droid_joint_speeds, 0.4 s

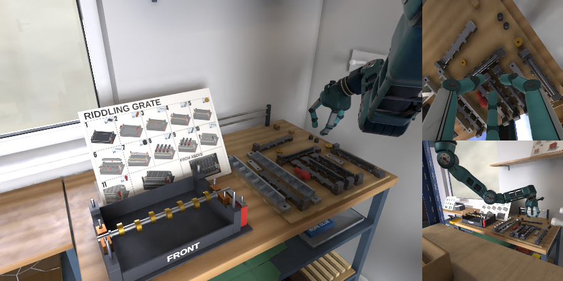R joints 33 38 63 50 -81 108, 604 -208 140, 22 10 -97, -75 -62 -23, 32, tips 0 -25 153, 21 12 153, -21 12 152. Torso joints 740. Base. Camera -205 324 562, 87 -15 -46, -18 -98 -1

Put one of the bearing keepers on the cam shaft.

[0.20, 0.01, -0.36, -0.04, 0.57, 0.18, 0.78, 0.000, 0.000, 0.000, 0.000, 0.000, 0.000, 0.000, 0.000, 0.000, 0.000, 0.000, 0.000, 0.000]
